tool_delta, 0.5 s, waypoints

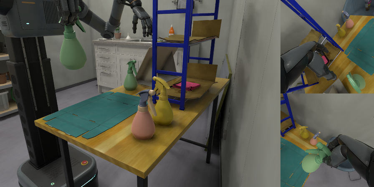R -231 -13 672, -10 97 23, 83 20 -51, 8, tips 16 30 123, 24 57 125, 6 53 124, -13 57 121. L 0 49 1151, -4 99 15, -64 -14 75, 82, tips 17 3 124, 28 -95 125, 6 -97 125, -17 -96 121. Base. Camera 413, 0 34 94, 100 1 0

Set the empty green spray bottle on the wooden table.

R487598550507509476492t504533486i498474486m500497499r500494497 L499513563482479568482t500486500i499510500m500509500r501508500 B500500500
